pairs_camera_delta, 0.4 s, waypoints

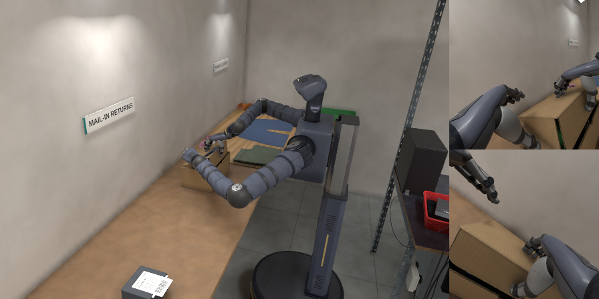R -64 15 1832, -21 86 46, -91 -34 22, 72, tips 15 2 124, 21 88 125, 4 90 125, -12 85 122, -27 86 109. L -147 51 1688, 8 36 93, 63 70 -32, 93, tips 15 7 124, 21 -101 126, 4 -101 125, -12 -102 122, -27 -99 105. Base. Camera 1742, 3 -91 -41

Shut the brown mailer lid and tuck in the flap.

R: position x=+4 y=+12 z=+4 rotation rx=+1.5 ry=-1.7 rz=+3.5 grip=-15 thumb thumb_x=+1 thumb_y=+7 thumb_z=+0 index index_x=+0 index_y=-2 index_z=+0 middle middle_x=+0 middle_y=-2 middle_z=+0 ring ring_x=+0 ring_y=-1 ring_z=+0 little little_x=+0 little_y=+0 little_z=+0 | L: position x=-1 y=+0 z=+1 rotation rx=+0.0 ry=+0.0 rz=-0.1 grip=+1 thumb thumb_x=+0 thumb_y=+0 thumb_z=+0 index index_x=+0 index_y=+0 index_z=+0 middle middle_x=+0 middle_y=+0 middle_z=+0 ring ring_x=+0 ring_y=+0 ring_z=+0 little little_x=+0 little_y=-2 little_z=-1
